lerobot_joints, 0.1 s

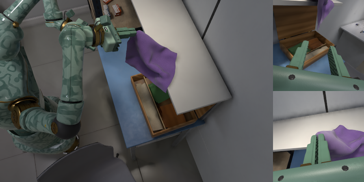R joints 158 42 -88 87 -134 95 19, 645 -249 504, 92 -2 -38, -3 -100 -1, 2. L joints 129 23 -79 116 -144 54 51, 533 -114 334, 56 -80 -21, -82 -57 0, 40. Torso joints 128. Base. Camera 437 -703 1144, 18 35 -92, 89 -45 0
{"right_j1.pos": 158.3, "right_j2.pos": 41.8, "right_j3.pos": -87.8, "right_j4.pos": 87.3, "right_j5.pos": -133.9, "right_j6.pos": 95.4, "right_j7.pos": 18.9, "right_grip.pos": 2, "left_j1.pos": 129.3, "left_j2.pos": 23.0, "left_j3.pos": -78.7, "left_j4.pos": 116.4, "left_j5.pos": -144.2, "left_j6.pos": 54.3, "left_j7.pos": 51.4, "left_grip.pos": 37, "t1.pos": 128.5, "forward.pos": 0.0, "left.pos": 0.0, "turn_left.pos": 0.0}

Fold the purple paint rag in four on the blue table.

{"right_j1.pos": 158.1, "right_j2.pos": 40.0, "right_j3.pos": -87.2, "right_j4.pos": 85.6, "right_j5.pos": -133.8, "right_j6.pos": 94.7, "right_j7.pos": 18.9, "right_grip.pos": 1, "left_j1.pos": 129.3, "left_j2.pos": 23.0, "left_j3.pos": -78.7, "left_j4.pos": 116.4, "left_j5.pos": -144.2, "left_j6.pos": 54.3, "left_j7.pos": 51.4, "left_grip.pos": 37, "t1.pos": 128.5, "forward.pos": -0.2, "left.pos": 0.0, "turn_left.pos": 0.0}
